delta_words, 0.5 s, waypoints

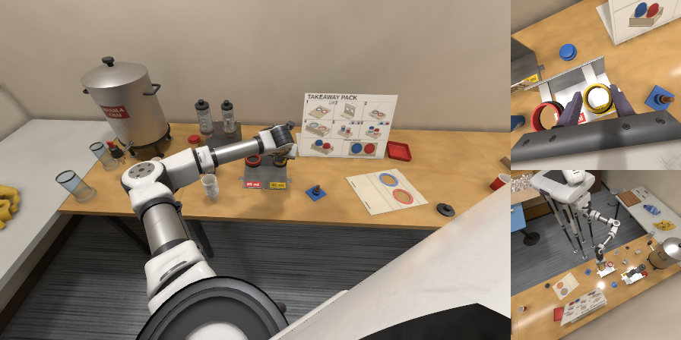R 101 554 575, 12 83 55, 97 1 -23, 51. Base. Camera 706, 0 74 67, 100 0 0

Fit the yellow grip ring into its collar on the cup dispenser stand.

R down 8 open 15 B500500500
